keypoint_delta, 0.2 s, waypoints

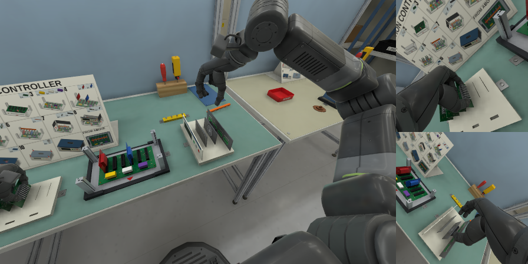R 42 233 389, 0 100 0, -68 0 74, 46, tips 15 16 124, 24 77 125, 6 78 125, -10 40 66, -21 40 60. L -540 452 190, -14 99 -6, 38 0 -92, 21, tips 15 -21 124, 15 -71 126, 7 -43 73, -10 -40 65, -21 -39 58. Base. Camera 504, 2 70 71, 100 -2 0

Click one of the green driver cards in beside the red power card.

R500500500497500503503500497t500500500i500500500m500500500r500500499l500500500 L500500499495499515507499486t503472492i504528490m500500497r500500497l501500498 B500500500
